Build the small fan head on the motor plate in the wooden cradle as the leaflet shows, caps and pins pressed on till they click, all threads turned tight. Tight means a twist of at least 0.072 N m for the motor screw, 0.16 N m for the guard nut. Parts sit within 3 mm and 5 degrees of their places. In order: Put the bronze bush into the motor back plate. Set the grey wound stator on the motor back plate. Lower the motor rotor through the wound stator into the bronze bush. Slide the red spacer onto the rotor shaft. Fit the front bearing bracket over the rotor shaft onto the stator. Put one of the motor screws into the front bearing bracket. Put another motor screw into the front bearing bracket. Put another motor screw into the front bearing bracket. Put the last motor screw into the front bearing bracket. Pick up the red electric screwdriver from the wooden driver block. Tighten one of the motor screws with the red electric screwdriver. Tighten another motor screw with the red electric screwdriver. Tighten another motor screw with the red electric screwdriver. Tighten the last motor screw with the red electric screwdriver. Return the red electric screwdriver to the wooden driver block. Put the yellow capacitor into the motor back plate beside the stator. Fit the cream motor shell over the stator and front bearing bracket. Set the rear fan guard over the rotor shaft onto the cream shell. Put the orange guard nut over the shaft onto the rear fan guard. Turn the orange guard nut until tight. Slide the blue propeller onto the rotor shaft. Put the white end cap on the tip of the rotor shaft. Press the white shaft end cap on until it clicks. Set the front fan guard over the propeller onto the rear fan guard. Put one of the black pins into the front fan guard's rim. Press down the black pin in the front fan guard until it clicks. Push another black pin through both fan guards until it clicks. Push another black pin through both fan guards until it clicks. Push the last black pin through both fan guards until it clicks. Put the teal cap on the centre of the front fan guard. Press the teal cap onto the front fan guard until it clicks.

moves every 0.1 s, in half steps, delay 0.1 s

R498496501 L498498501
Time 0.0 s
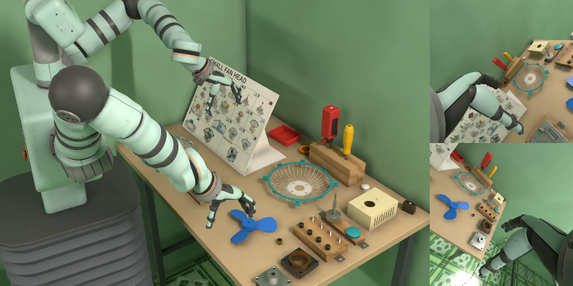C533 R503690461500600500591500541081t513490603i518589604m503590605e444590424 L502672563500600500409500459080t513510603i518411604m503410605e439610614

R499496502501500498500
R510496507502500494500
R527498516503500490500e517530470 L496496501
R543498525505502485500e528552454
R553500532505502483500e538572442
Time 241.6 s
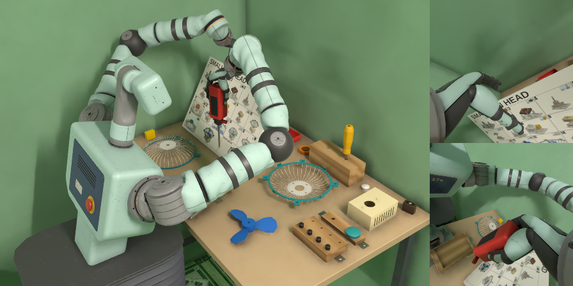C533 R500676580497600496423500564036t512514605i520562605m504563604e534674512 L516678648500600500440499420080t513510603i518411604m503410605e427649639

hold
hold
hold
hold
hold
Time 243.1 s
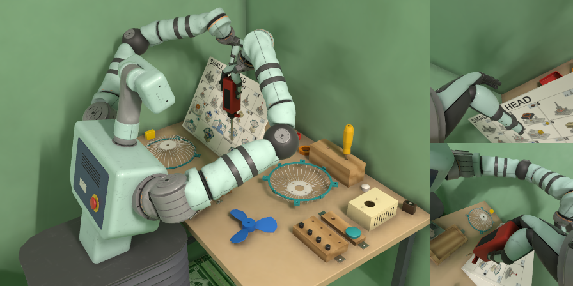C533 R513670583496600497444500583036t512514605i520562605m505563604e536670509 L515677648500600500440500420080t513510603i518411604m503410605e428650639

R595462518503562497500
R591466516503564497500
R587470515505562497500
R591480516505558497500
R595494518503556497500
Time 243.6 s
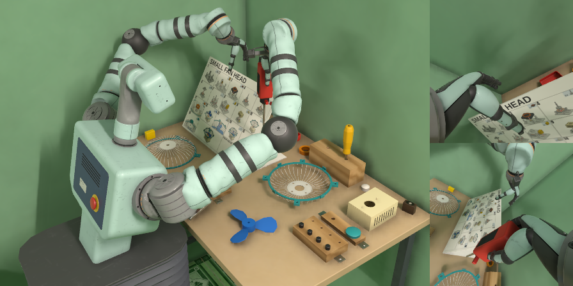C533 R536664588497600501494499600036t512514605i520562605m505563604e535664506 L515677648500600500440500420080t513510603i518411604m503410605e428650639

R591514518503556497500
R585534517503556497500
R585550517503558497500
R589558518503560497500
R591560518503560497500
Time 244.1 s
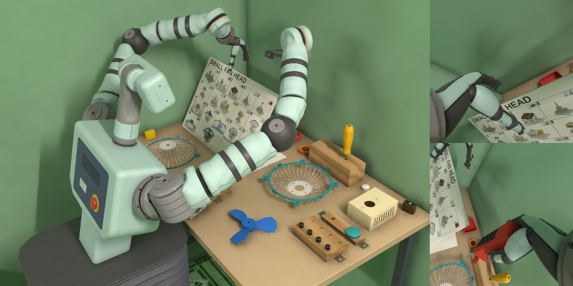C533 R562673594499600504546497589036t511514605i520562605m505563604e534665508 L515677648500600500440500420080t513510603i518411604m503410605e428650639

R591560518503560497500
R585558517503558497500
R575552516503552497500
R547538510501534496500
R518524501501516496500
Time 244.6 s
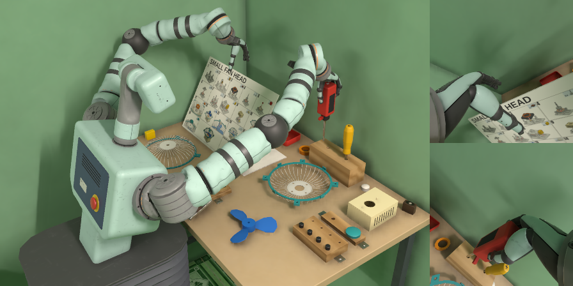C533 R586690599502600505585496553036t511514605i520562605m505563604e529671523 L516677648500600500440500420080t513510603i518411604m503410605e428649639

R503510497501506496500
hold
hold
hold
Rt503532490m500484495
hold
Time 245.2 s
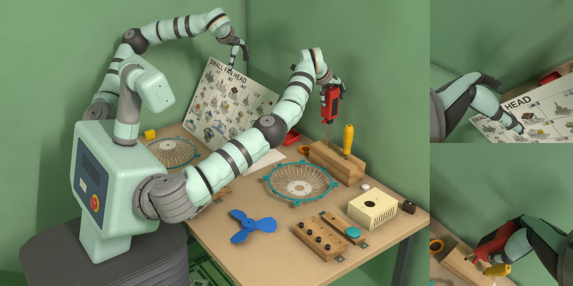C533 R587692599503600506586494551036t511514605i520562605m505563604e530672523 L515677648500600500440500420080t513510603i518411604m503410605e428649639

hold
hold
hold
R493494494
hold
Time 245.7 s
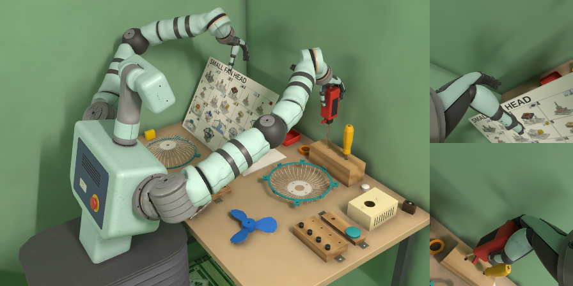C533 R587692599503600505586494551036t511514605i520562605m505563605e530672523 L515677648500600500440500420080t513510603i518411604m503410605e428649639

Rt504532490
R495496494
hold
hold
R493496494497502497500
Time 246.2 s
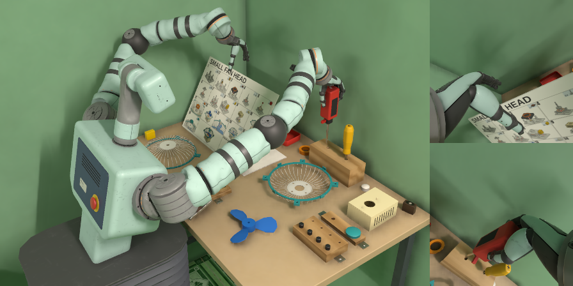C533 R587692599503600505586494551036t512514605i520562605m505563605e530672522 L515677648500600500440500420080t513510603i518411604m503410605e428649639

R493496496495502494500
R493494496495500494500
R493494496
R493494496498500499500
hold
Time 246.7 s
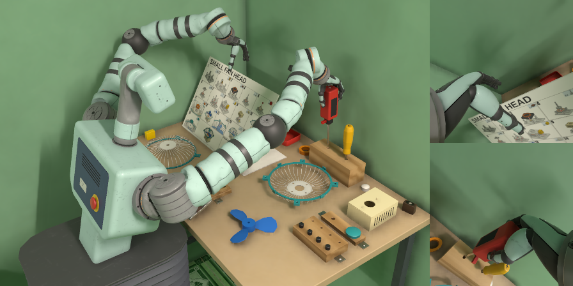C533 R586692599507600502586493551036t512514605i520562605m505563605e530671523 L515677648500600500440500420080t513510603i518411604m503410605e428649639

hold
hold
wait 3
R497500495501500498500
R497504495
R497502495
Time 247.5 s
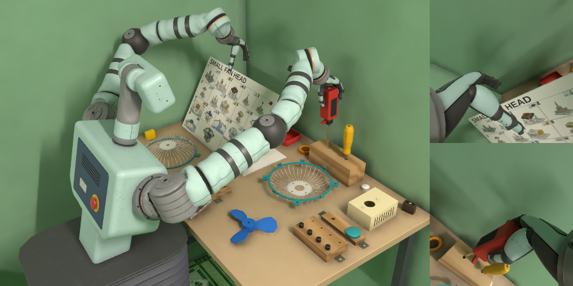C533 R586692599507600502586493551036t512514605i520562605m505563605e530672523 L515677648500600500440500420080t513510603i518411604m503410605e428649639

hold
R495496494
hold
hold
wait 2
R497498495t504532490
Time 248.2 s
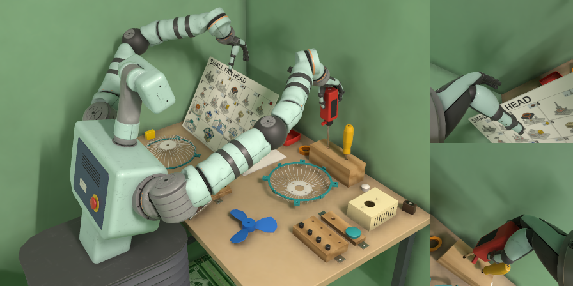C533 R587693599507600502586493551036t512514605i520562605m505563605e530672522 L515677648500600500440500420080t513510603i518411604m503410605e428649639

R497500495
R495502494498500499500
R495500496
R495500496
R495500494
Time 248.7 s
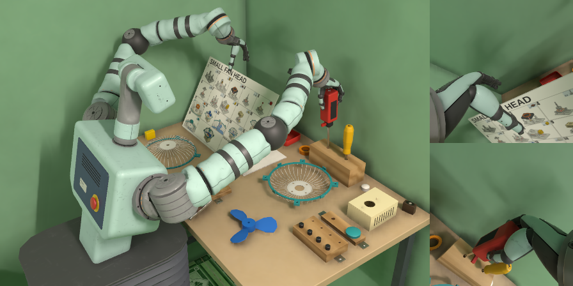C533 R587695599507600501586493551036t514514605i520562605m505562605e530673522 L515677648500600500440500420080t513510603i518411604m503410605e428649639

hold
R497498495
hold
R495496496
hold
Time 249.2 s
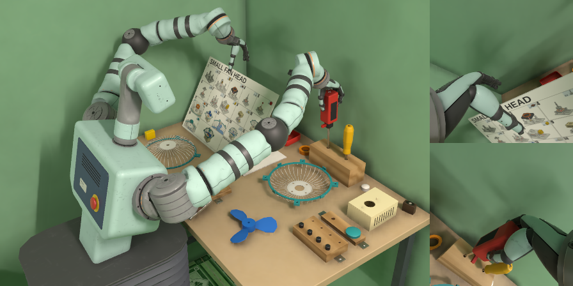C533 R587695599507600501586493551036t514514605i520562605m505562605e531673522 L515677648500600500440500420080t513510603i518411604m503410605e428649639

hold
R499508496
R501520496501500502500
R502526499501500504500
R502528499499500504500
